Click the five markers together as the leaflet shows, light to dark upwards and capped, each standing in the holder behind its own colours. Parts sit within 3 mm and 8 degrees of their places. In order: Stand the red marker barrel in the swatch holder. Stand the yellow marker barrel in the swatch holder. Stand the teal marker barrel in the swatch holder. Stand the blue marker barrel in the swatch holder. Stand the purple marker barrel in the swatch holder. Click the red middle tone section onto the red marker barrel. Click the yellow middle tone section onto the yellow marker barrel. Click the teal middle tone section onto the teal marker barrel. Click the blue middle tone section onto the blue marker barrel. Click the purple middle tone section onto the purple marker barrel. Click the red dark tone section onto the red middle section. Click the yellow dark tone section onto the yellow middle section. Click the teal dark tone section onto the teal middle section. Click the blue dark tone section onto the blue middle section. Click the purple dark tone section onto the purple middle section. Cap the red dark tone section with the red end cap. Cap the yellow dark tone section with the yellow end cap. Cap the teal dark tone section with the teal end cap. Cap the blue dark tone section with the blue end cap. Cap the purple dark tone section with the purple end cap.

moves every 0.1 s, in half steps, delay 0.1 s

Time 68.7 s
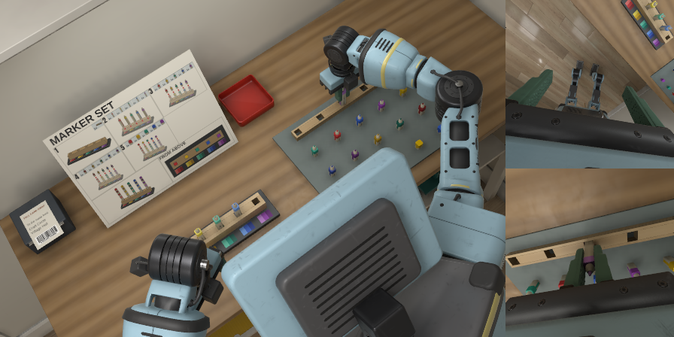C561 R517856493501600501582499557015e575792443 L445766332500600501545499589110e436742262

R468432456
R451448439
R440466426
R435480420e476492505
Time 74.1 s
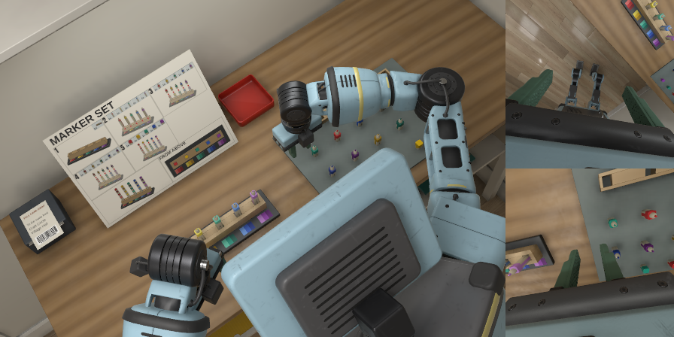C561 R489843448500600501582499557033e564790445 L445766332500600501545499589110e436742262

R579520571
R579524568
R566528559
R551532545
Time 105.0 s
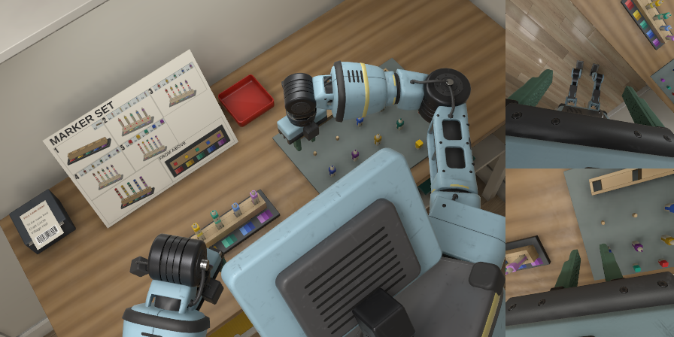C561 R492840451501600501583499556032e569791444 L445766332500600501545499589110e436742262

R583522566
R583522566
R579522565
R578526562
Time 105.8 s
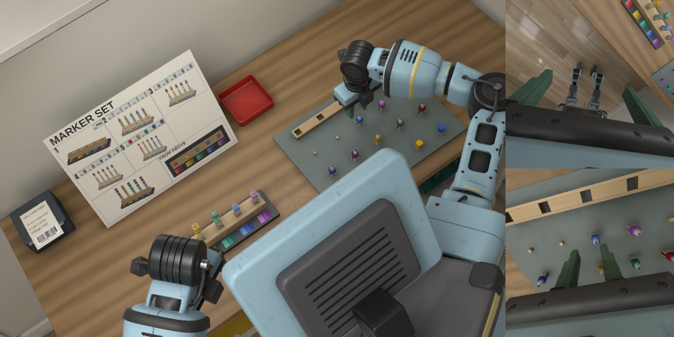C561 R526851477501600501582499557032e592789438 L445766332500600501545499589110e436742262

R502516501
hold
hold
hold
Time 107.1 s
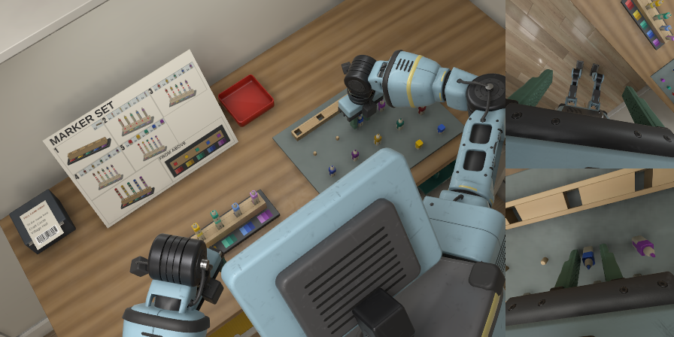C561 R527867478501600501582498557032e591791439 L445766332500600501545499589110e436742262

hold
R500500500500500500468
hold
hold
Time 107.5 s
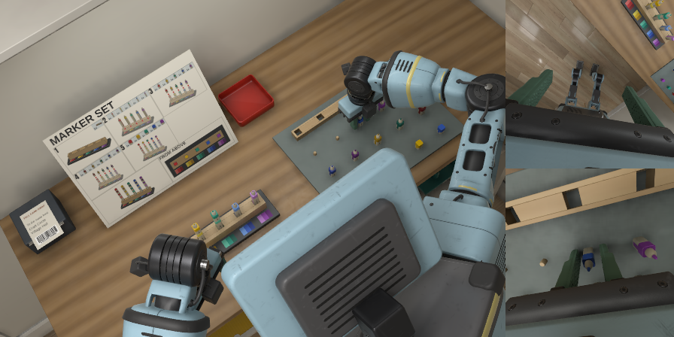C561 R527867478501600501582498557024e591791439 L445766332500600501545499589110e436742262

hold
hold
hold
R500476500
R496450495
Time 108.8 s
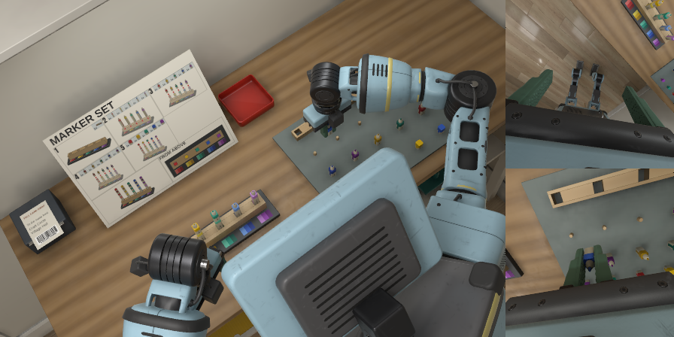C561 R503846459501600502583498556015e580791442 L445766332500600501545500589110e436742262

R421480435
R419480435
R419480435
R420480436
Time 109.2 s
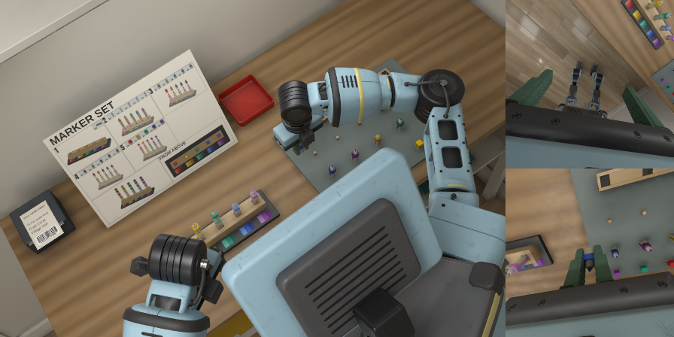C561 R483841443501600502583498556015e560791445 L445766332500600501545500589110e436742262

R421478435e415492494
R421478435
R420480436
R420484436
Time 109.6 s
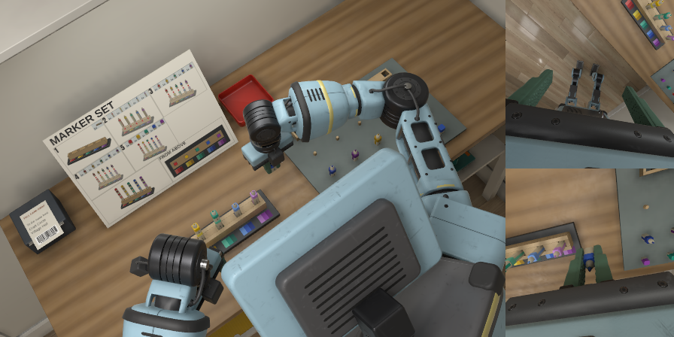C561 R465836429501600502583498556015e540790443 L445766332500600501545500589110e436742262

R420490436
R423496439e421494469
R436510448
R451522462
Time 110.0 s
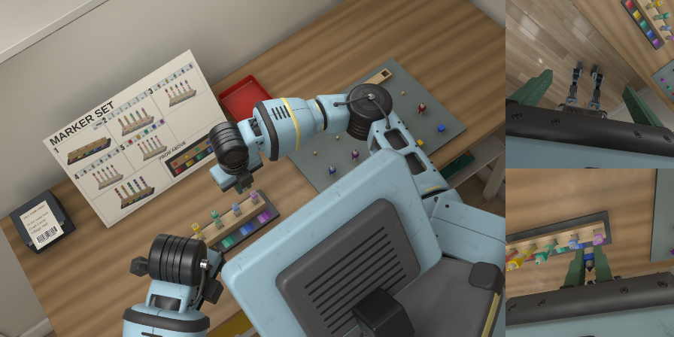C561 R450835417501600502583498556015e526790438 L445766332500600501545500589110e436742262

R475530479
R492526494
R500518500
hold
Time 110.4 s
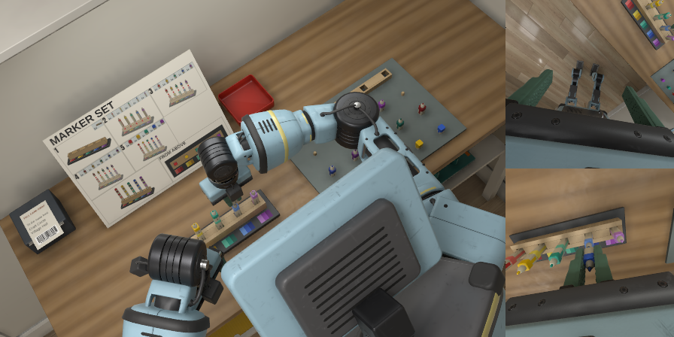C561 R446841413501600502583498556015e519792435 L445766332500600501545500589110e436742262

hold
hold
hold
R498504499
R497510498
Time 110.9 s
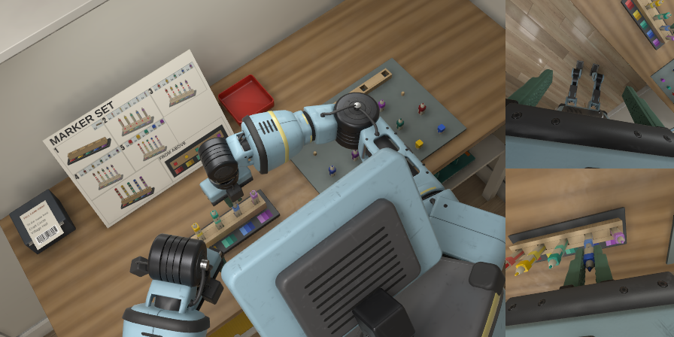C561 R445841413501600502583498556015e519792435 L445766332500600501545499589110e436742262

R497516498
R498518499
R500518500
R500518500
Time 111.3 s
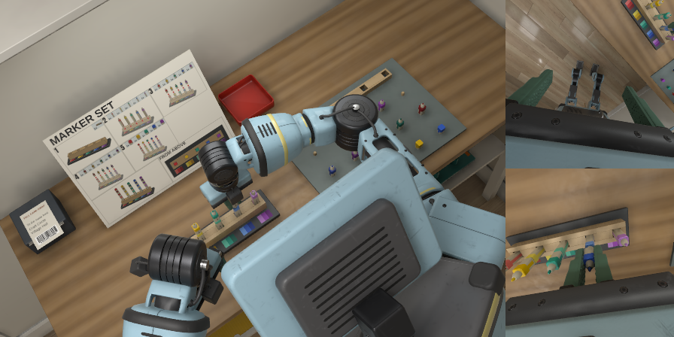C561 R445845413501600502583498556015e519794434 L445766332500600501545499589110e436742262

R500520500
R500522500
R502522501
R502518501
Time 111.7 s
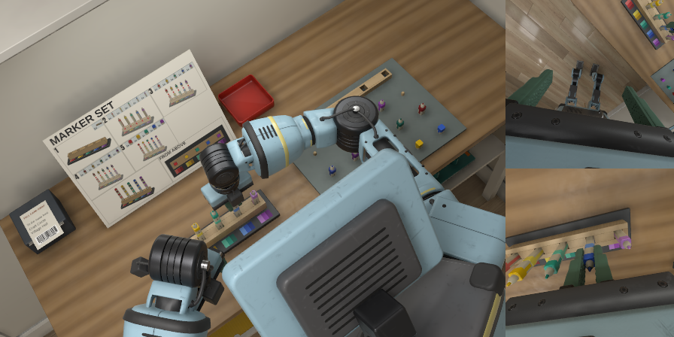C561 R445846413500600502583499556015e519795434 L446766332500600501545499589110e436742262

R502504501
R502490501
R502488501
hold
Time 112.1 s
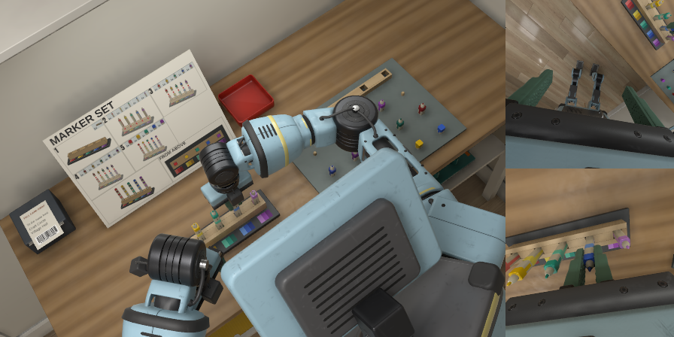C561 R445845413501600502583499556015e519795434 L445766332500600501545499589110e436742262

hold
R500498500
hold
hold
R500506500
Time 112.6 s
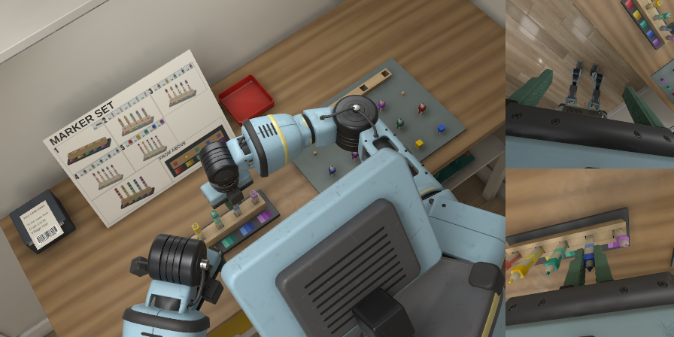C561 R445845413501600502583499556015e519795434 L445766332500600501545499589110e436742262

R500512500500500500517e500498500
R500510500
hold
hold
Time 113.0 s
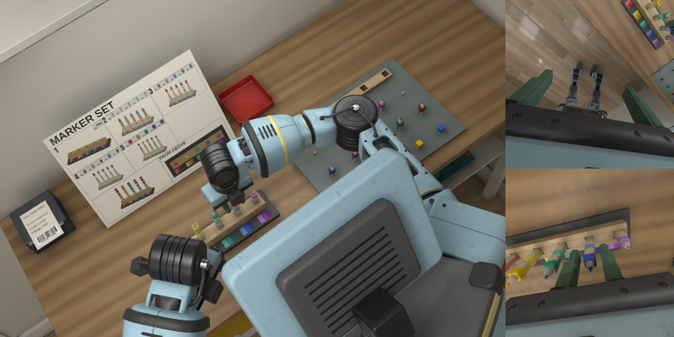C561 R445846413500600502583499556032e519794434 L445766332500600501545499589110e436742262

R500496500
R500474500
R503448502
R521428515
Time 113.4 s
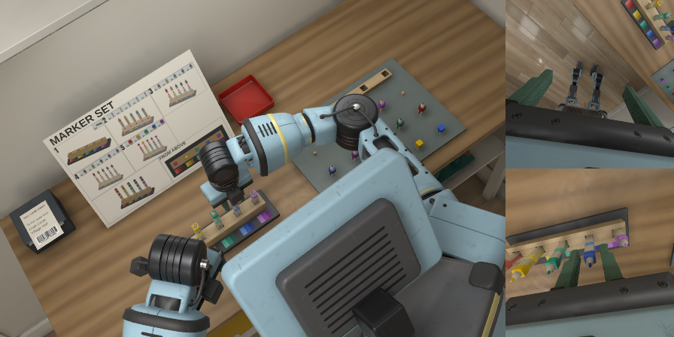C561 R445842413500600502583499556032e519793434 L445766332500600501545500589110e436742262

R542426534
R565452550
R580482564e584490534
R588502570e595498533
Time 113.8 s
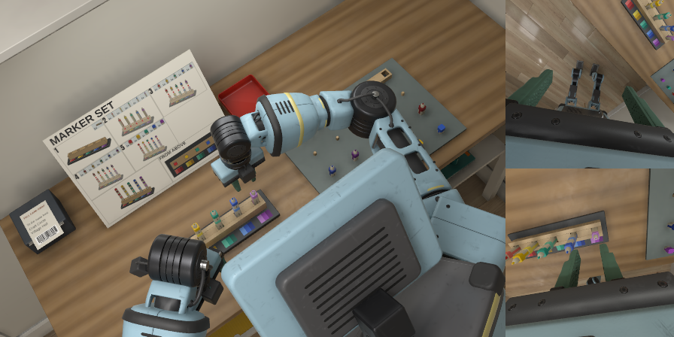C561 R459830423500600502583499556032e533788441 L445766332500600501545499589110e436742262

R586510568e595504526
R586516568e593506519
R585520567e595506513
R585524567e590506506
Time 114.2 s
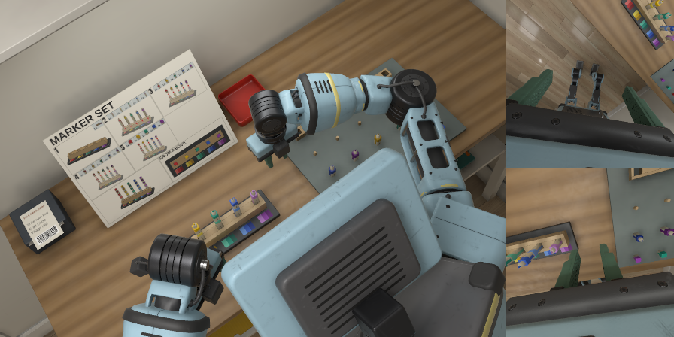C561 R475832436500600501583499556032e549788444 L445766332500600501545499589110e436742262

R585522567e592506500
R586520568e585502496
R586520568
R585522567
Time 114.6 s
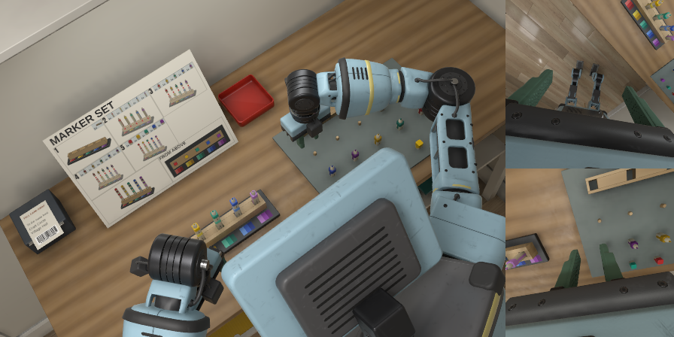C561 R494837451501600501582499557032e569790444 L445766332500600501545499589110e436742262

R585522567
R585520567
R586520568
R585522567
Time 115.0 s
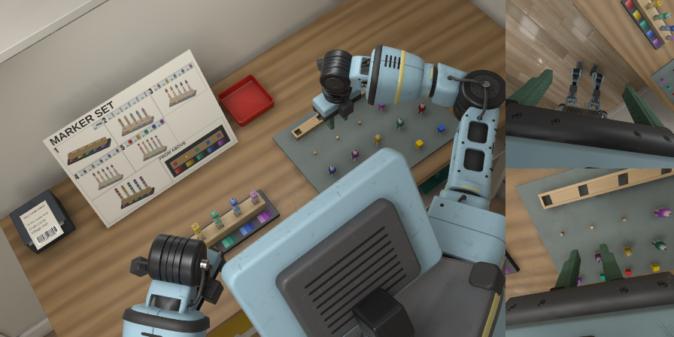C561 R514842466501600501583499556032e585789441 L445766332500600501545499589110e436742262

R583522569
R583524569
R581526565
R571526555
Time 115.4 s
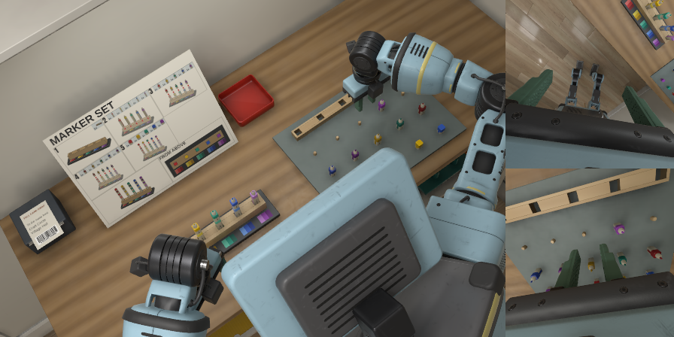C561 R535848482501600500582499557032e597788436 L445766332500600501545499589110e436742262

R556526546
R534528528
R512528511
R502518501
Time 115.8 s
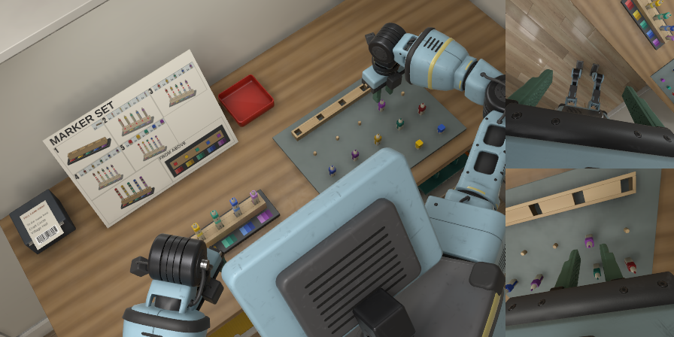C561 R543853488501600500582499557032e598787435 L445766332500600501545499589110e436742262

R500506500
hold
hold
hold
R498522499
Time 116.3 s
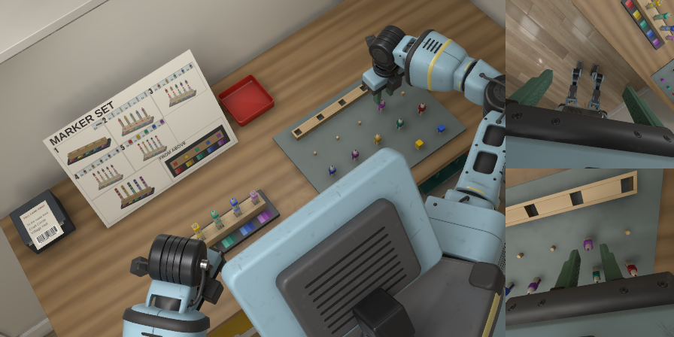C561 R543855489501600500582499557032e598787435 L445766332500600501545499589110e436742262

R498544499
R498550499
R500542500
R501534498
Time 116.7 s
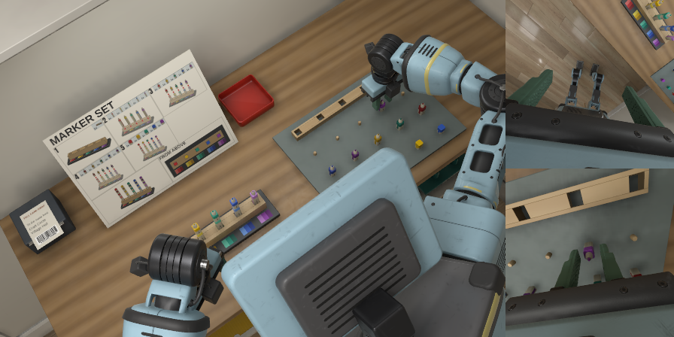C561 R543864488501600500582499557032e596788436 L445766332500600501545499589110e436742262

R500524500
hold
hold
R500500500502500501468
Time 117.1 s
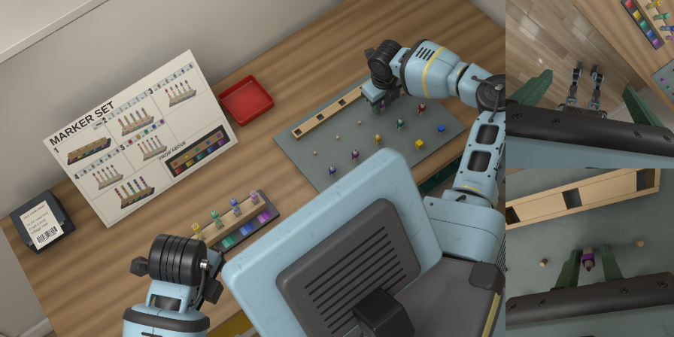C561 R543867488501600500582499557032e595789437 L445766332500600501545499589110e436742262

hold
hold
hold
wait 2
R498476499
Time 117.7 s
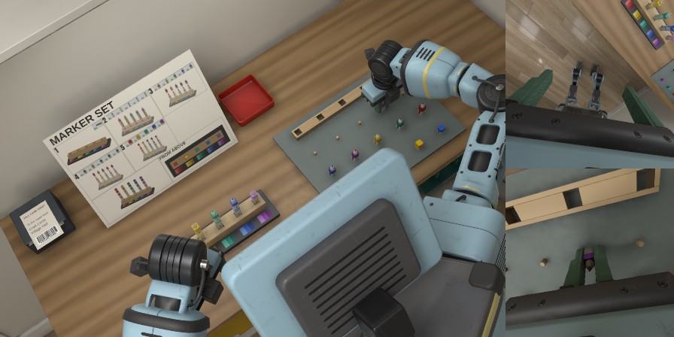C561 R543867488501600501582499557015e596789436 L445766332500600501545499589110e436742262

R495452494e511502496 Le500500500
R470444473
R442448455
R428460442498500499500
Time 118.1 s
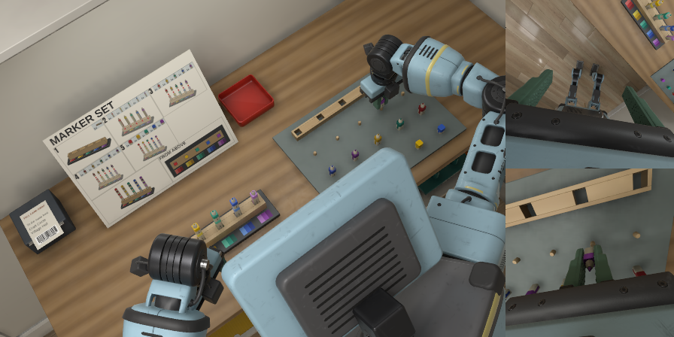C561 R538858484501600502582499557015e597789436 L446766332500600501545500589110e436742262

R422468438
R419474435
R419478435
R420480434
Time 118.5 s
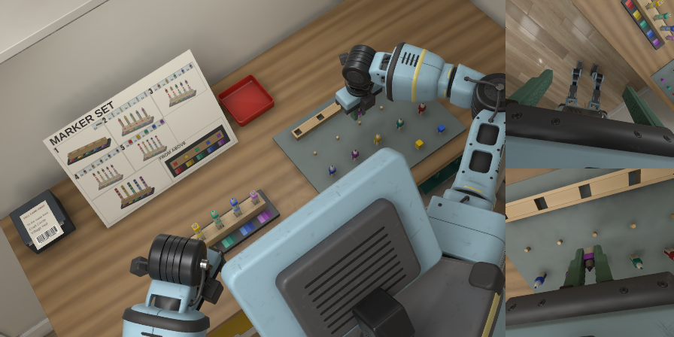C561 R523851473501600501583499556015e592789438 L445766332500600501545500589110e436742262

R420480434
R419480435
R419480435
R419482435e431502513
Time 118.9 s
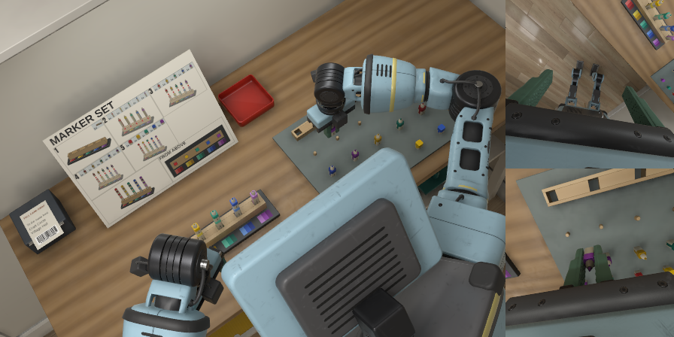C561 R505847459501600501583499556015e581791442 L445766332500600501545500589110e436742262

R419482435e427496511
R421480435
R420480434
R419480435
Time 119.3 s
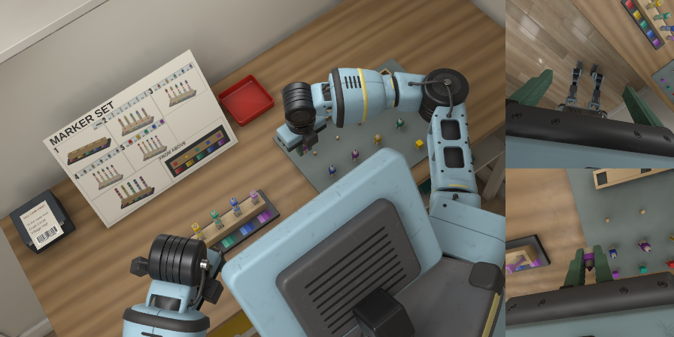C561 R487843445501600502583499556015e564791445 L445766332500600500545500589110e436742262

R420482436
R420484436
R422486438
R432492447e429492482
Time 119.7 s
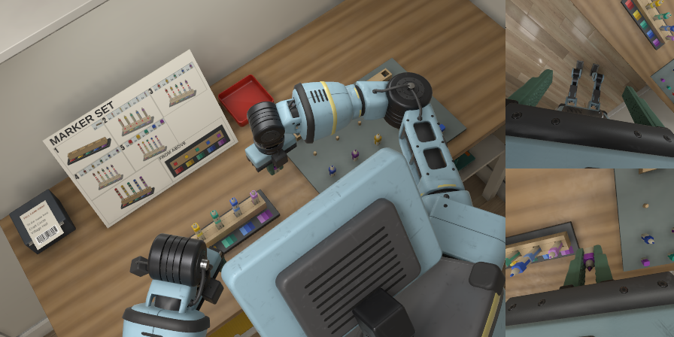C561 R469839430501600502583499556015e545791444 L445766332500600501545500589110e436742262

R445500457
R469514475
R490522490
R498516499
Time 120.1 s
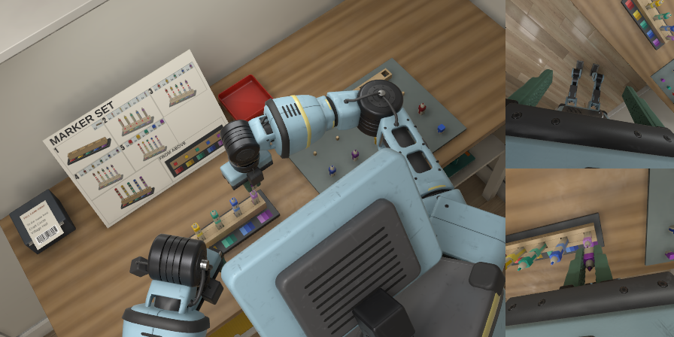C561 R457839421501600502583498556015e532790440 L445766332500600501545499589110e436742262

hold
hold
hold
hold
hold
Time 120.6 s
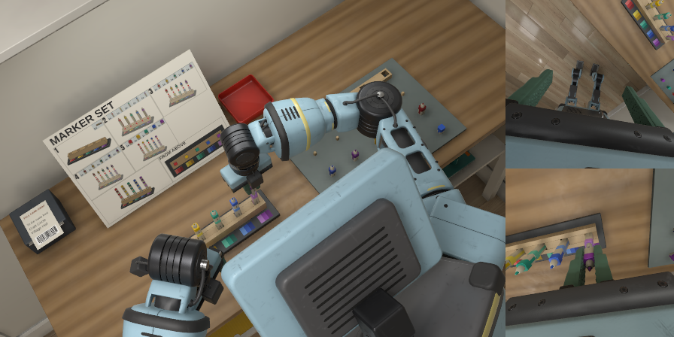C561 R457841421500600502583499556015e532791440 L445766332500600501545499589110e436742262

R500506500
R498510499
R497514500
R497516500
R500520500
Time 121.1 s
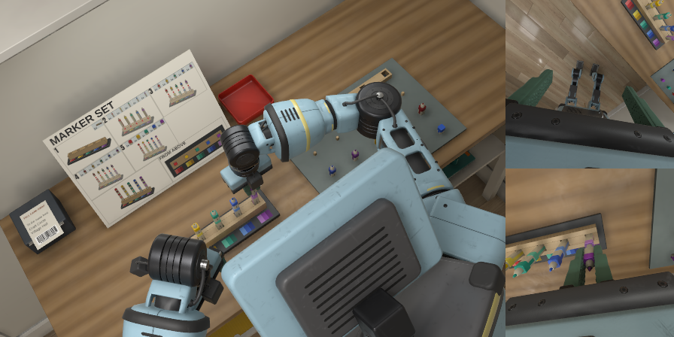C561 R457843421500600502583499556015e531792440 L445766332500600501545499589110e436742262

R500520500
R500520500
R500520500
R501522498
